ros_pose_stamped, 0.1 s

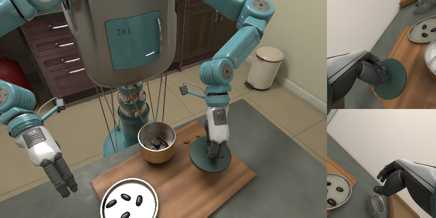R 534 -335 194, 48 9 -87, 86 15 49, 23, tips 15 28 124, 23 66 125, 6 66 126. L 564 38 109, 0 0 -100, -94 34 0, 15, tips 15 -33 124, 24 -62 125, 6 -63 126. Base. Camera 818 -258 633, -62 34 -70, 47 88 0
right_pose: {position: {x: 0.5336, y: -0.3354, z: 0.1942}, orientation: {x: 0.623, y: 0.740, z: 0.195, w: 0.163}}
right_gripper: {position: 0.0227}
right_thumb: {thumb_x: 0.0147, thumb_y: 0.0281, thumb_z: 0.1244}
right_index: {index_x: 0.0233, index_y: 0.0659, index_z: 0.1251}
right_middle: {middle_x: 0.0064, middle_y: 0.0656, middle_z: 0.1255}
left_pose: {position: {x: 0.5635, y: 0.0382, z: 0.1085}, orientation: {x: -0.573, y: 0.820, z: -0.001, w: 0.000}}
left_gripper: {position: 0.0150}
left_thumb: {thumb_x: 0.0154, thumb_y: -0.0327, thumb_z: 0.1245}
left_index: {index_x: 0.0236, index_y: -0.0621, index_z: 0.1247}
left_middle: {middle_x: 0.0060, middle_y: -0.0633, middle_z: 0.1259}
base: {forward: 0.0000, left: 0.0000, turn_left: 0.000}

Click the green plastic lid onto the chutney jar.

right_pose: {position: {x: 0.5335, y: -0.3354, z: 0.1943}, orientation: {x: 0.622, y: 0.740, z: 0.194, w: 0.163}}
right_gripper: {position: 0.0224}
right_thumb: {thumb_x: 0.0149, thumb_y: 0.0284, thumb_z: 0.1244}
right_index: {index_x: 0.0233, index_y: 0.0660, index_z: 0.1251}
right_middle: {middle_x: 0.0063, middle_y: 0.0654, middle_z: 0.1255}
left_pose: {position: {x: 0.5436, y: 0.0182, z: 0.1455}, orientation: {x: -0.573, y: 0.820, z: 0.000, w: -0.001}}
left_gripper: {position: 0.0005}
left_thumb: {thumb_x: 0.0174, thumb_y: -0.0577, thumb_z: 0.1145}
left_index: {index_x: 0.0216, index_y: -0.0511, index_z: 0.1217}
left_middle: {middle_x: 0.0060, middle_y: -0.0483, middle_z: 0.1189}
base: {forward: 0.0000, left: 0.0001, turn_left: 0.000}
